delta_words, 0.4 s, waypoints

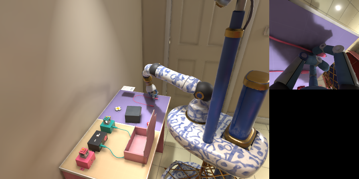R 141 890 1312, 28 95 -13, 85 -31 -42, 14, tips 0 28 101, 8 0 129, -8 0 130. Base. Camera 892, -2 51 86, 100 4 0

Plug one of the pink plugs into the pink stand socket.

R left 3 up 111 near 12 ccw 26 tipright 1 close 3i486499490m515500489 B500500500
